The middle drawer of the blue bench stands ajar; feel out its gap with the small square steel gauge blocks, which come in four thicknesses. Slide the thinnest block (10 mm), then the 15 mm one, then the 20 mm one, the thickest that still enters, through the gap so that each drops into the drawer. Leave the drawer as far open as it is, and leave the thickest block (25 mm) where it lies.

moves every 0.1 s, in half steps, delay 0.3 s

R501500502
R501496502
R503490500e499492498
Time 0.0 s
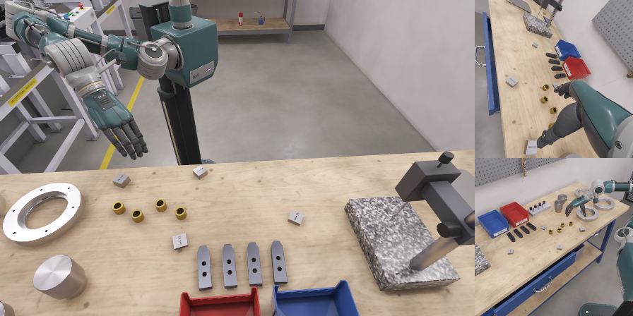C544 R429602371501600500576499435096t515488623i521606624m504606625r487607622l472604602e349553443

R504480502e499480498
R502470503e499470498
R501462502e499464498
R501454502e499460498
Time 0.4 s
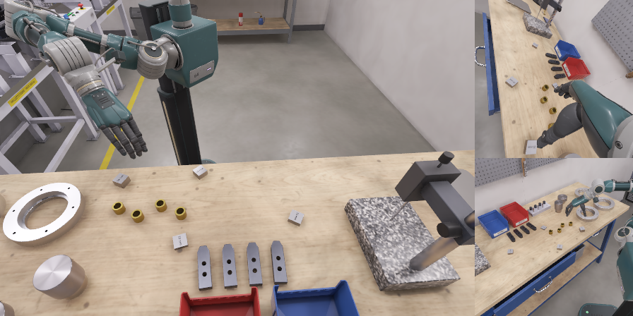C544 R429600371501600500576499434096t515488623i521606624m504606625r487607622l472604602e349551443

R503446500e500458497
R503446500e500460497
R502454503e499462498
R502458503e499460498
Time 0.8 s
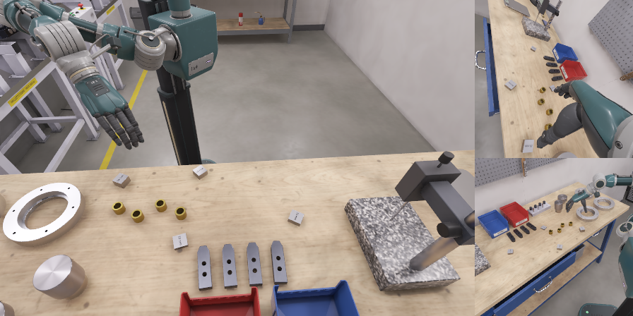C544 R429590371501600500576499434096t515488623i521606624m504606625r487607622l472604602e349542443

R501458502e499458498
R501454502e499458498
R501452502e499458498
R503454500e500456497
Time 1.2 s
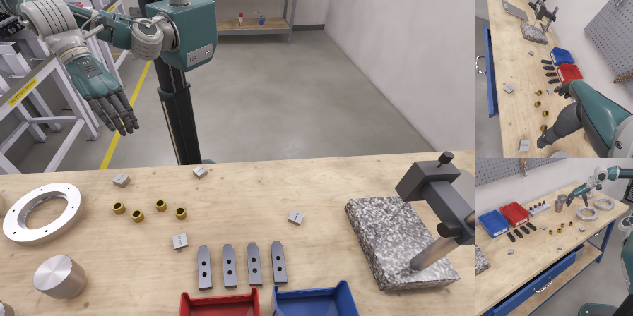C544 R429581371501600500576499435096t515488623i521606624m504606625r487607622l472604602e349533443

R504458502e500458497
R504458502e499460498
R501458502e499460498
R501454502e499458498
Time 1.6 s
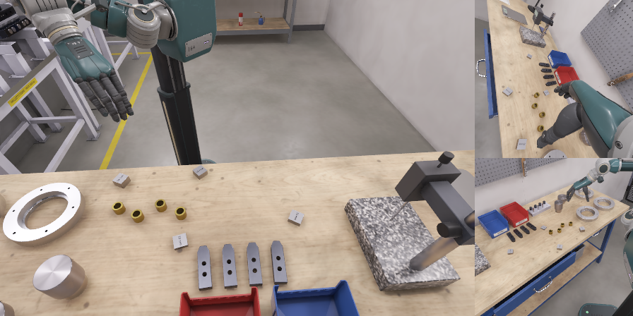C544 R429571371501600500576499435096t515488623i521606624m504606625r487607622l472604602e350523443

R501454502e499458498
R502456503e499458498
R502458503e499458498
R503454500e500456497
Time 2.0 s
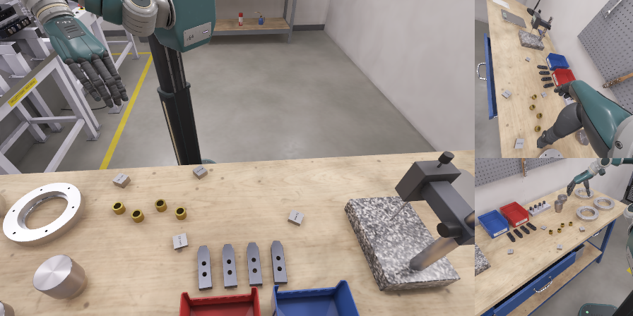C544 R429561371501600500576499435096t515488623i521606624m504606625r487607622l472604602e349514443

R503454500e500458497
R501458502e499460498
R502458503e499460498
R502460503e499458498
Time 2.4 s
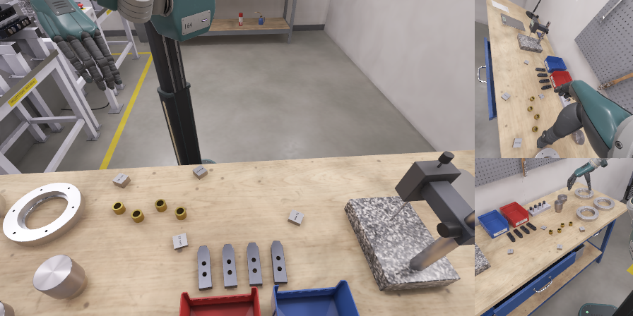C544 R429552371501600500576499435096t515488623i521606624m504606625r487607622l472604602e350504443

R504468502e499460498
R503478500e499472498
R503486500e499488498
R501494502
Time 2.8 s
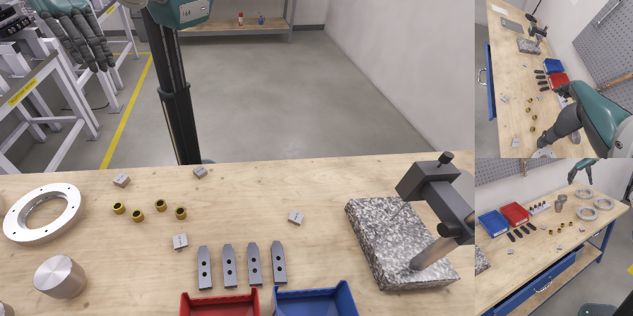C544 R429544372501600500576499434096t515488623i521606624m504606625r487607622l472604602e349495443

hold
hold
hold
Rm500499500
Ri498500500m500485500r500492501l500499501
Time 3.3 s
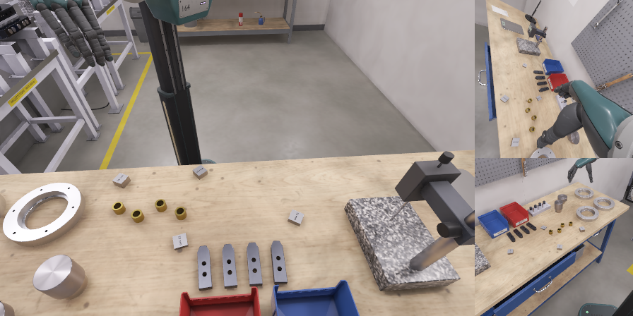C544 R428543371501600500576499435096t515488623i521606624m504606625r487607622l472604602e349493443

Ri496500500m500453485r500462496l502480507
Ri495500500m501446465r502438471l505448498
Rm502460454r502448450l507438471
Ri498500500m502484466r503476452l505461452
Rl502488464
Rm501499494l500501484
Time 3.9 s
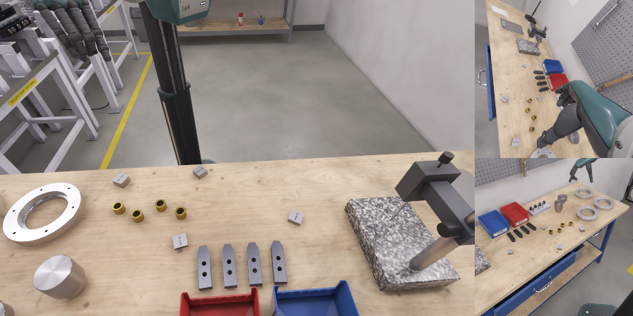C544 R428543371501600500576499435076t515488623i517605624m505553600r488552604l475563606e349493443

Rm500499498r500500498
R503502498t500505501i500495501l500500497
R502504489t500511502i500489502
R502506486t500512501i500488501
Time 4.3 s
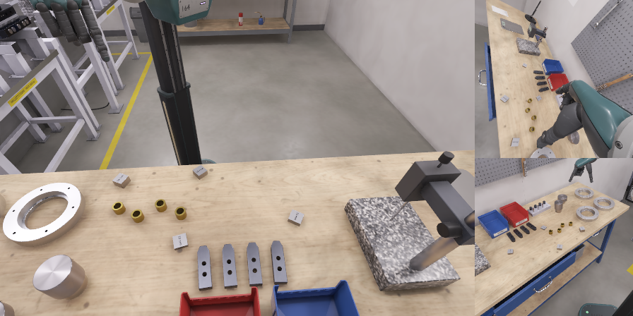C544 R428542371501600500576499434072t515488623i515605624m506544575r490540567l479539562e349493443

Rt500511499i500487495
Rt500510494i500489490
Rt500511487i501488483
Rt501511484i500495491
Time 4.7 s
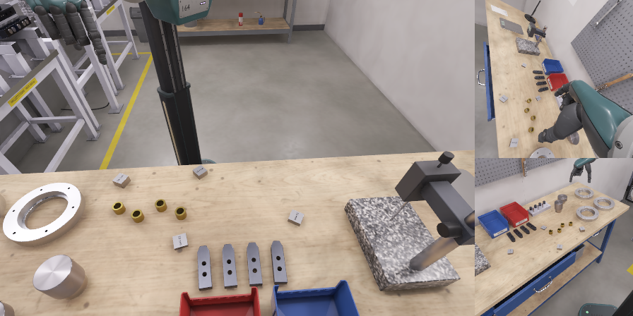C544 R429544369501600500576499435053t515500625i515593625m506543574r490540567l478539560e350493441

Rt500504491i500497493
Rt499501497i499501500
Rt499506500i500494499m500500499r500500498l501501499
R504498502t500501498i500499499m500501500r500500499l501500500
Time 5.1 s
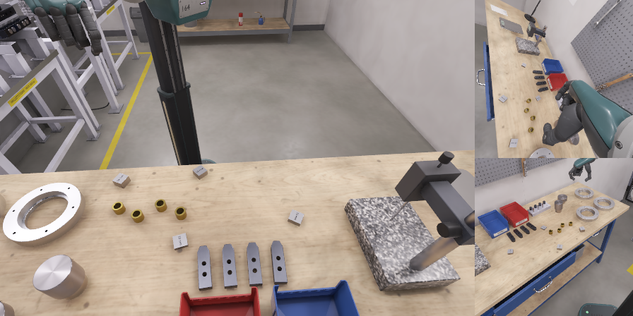C544 R429543369501600500576499435032t516514610i516579610m506543574r490540567l478539560e350493441

Rt500504500i501495499m500500499
R502498503t501512496i502488494m500500497r500500498l500500498
Rt501499498i500502499m500500501r500500501l500501500
Rr500500501l500500501
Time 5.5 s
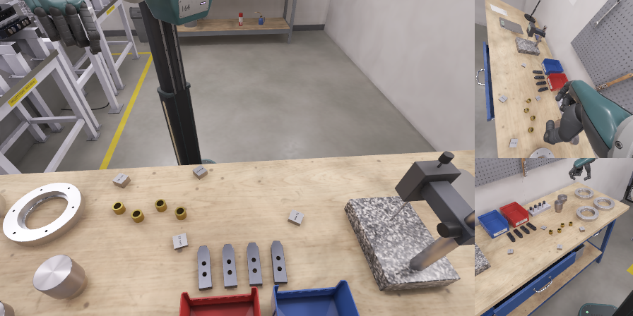C544 R429543369501600500576499434028t515517608i516576609m506544574r490540565l479539559e350493441

R502502496t500493500i499508502m500500502
R500508480496502498500
R498518457492506496500e496522478
R497530435488508494500e495532466
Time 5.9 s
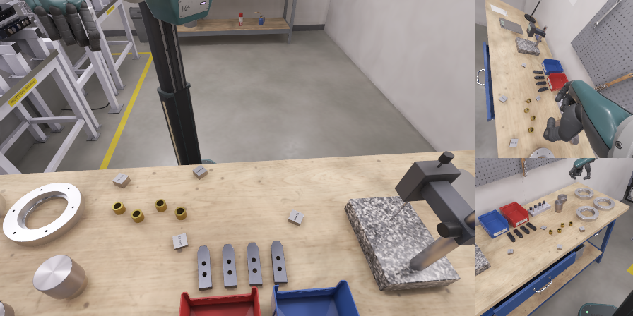C544 R429543369501600500576499435027t516518607i516576607m506544574r490540566l479539559e350493441

R495544416484508492500e498542454
R494558402481506494500e501550444
R496574394478506497500e508558434
R500590390474504499500e513562430
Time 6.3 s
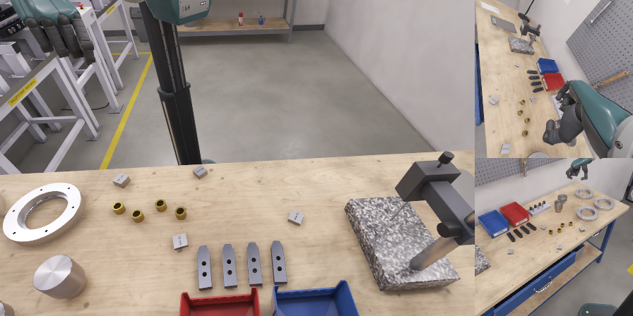C544 R428548358505600494572492432029t516517607i516577608m506544574r490540566l479539560e349499434

R508606394471500501500e522564426
R520618403469492505500e533566421
R535626417470484510500e542566419
R550628433469474515500e550562420
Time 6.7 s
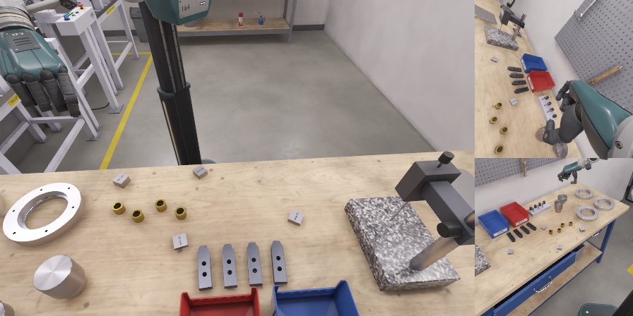C544 R427565334506597478570480431029t516517607i516577608m506544574r490540566l479539560e352512419

R563628453469464518500e560558420
R573624474468456521500e568552427
R577616493471450521500e571546435
R577608513476444521500e571542442
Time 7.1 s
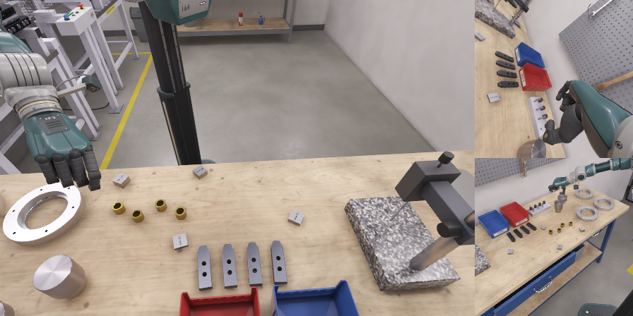C544 R435592316503591459581473447029t516517607i516577608m506544574r490540566l479539560e363525403

R570594523478442521500
R562584533484444522500e568524457
R549570533487450520500e567516460
R537554530490456517500
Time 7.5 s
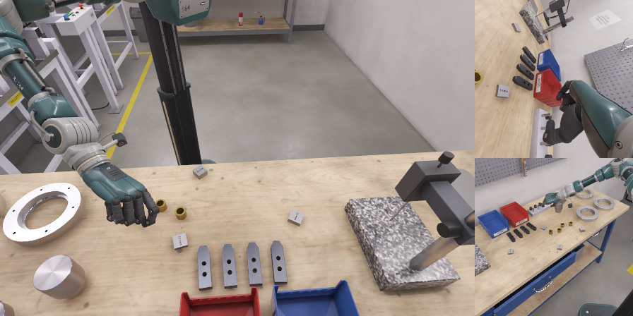C544 R451616314509582444597481486029t516517607i516577608m506544574r490540566l479539560e377534390

R525542527494464515500
R514528522496472511500
R506516515498484507500
R503506508
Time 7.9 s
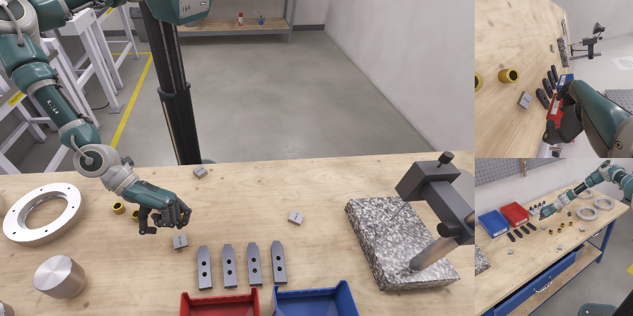C544 R461630319518579441597495523029t516517607i516577608m506544574r490540566l479539560e389536384

hold
R500498503500500500500
hold
R500498503
